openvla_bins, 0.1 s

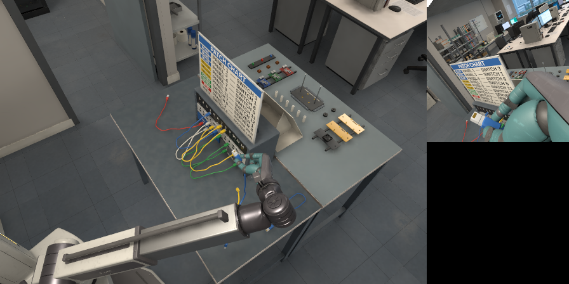R 85 53 948, -72 -18 67, 61 -63 48, 0, tips 17 37 123, 16 59 122, 7 32 69, -8 28 64, -17 31 56. Base. Camera 1400, 0 -59 -80

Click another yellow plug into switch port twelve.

128 128 128 128 128 128 0 128 128 128 128 128 128 128 128 128 128 128 128 128 128 128 128 128 128
